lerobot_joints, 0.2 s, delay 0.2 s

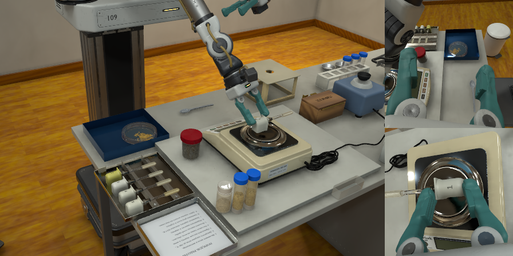R joints -27 67 -4 70 -35 2 -125, 639 66 149, 62 21 -75, 16 -98 -14, 33. L joints 69 40 49 118 -143 -65 -152, 397 154 335, 5 -92 -38, -95 7 -30, 72. Torso joints 731. Camera 1298 -547 657, -71 46 -53, 52 85 3
{"right_j1.pos": -26.5, "right_j2.pos": 67.4, "right_j3.pos": -4.2, "right_j4.pos": 70.1, "right_j5.pos": -35.1, "right_j6.pos": 1.8, "right_j7.pos": -125.2, "right_grip.pos": 45, "left_j1.pos": 69.0, "left_j2.pos": 40.2, "left_j3.pos": 49.5, "left_j4.pos": 118.5, "left_j5.pos": -142.6, "left_j6.pos": -65.0, "left_j7.pos": -152.4, "left_grip.pos": 100, "t1.pos": 731.0}

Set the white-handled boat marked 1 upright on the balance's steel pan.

{"right_j1.pos": -27.9, "right_j2.pos": 70.1, "right_j3.pos": -6.3, "right_j4.pos": 69.0, "right_j5.pos": -34.4, "right_j6.pos": 0.1, "right_j7.pos": -123.9, "right_grip.pos": 37, "left_j1.pos": 68.9, "left_j2.pos": 40.2, "left_j3.pos": 49.5, "left_j4.pos": 118.4, "left_j5.pos": -142.6, "left_j6.pos": -65.0, "left_j7.pos": -152.4, "left_grip.pos": 100, "t1.pos": 731.1}
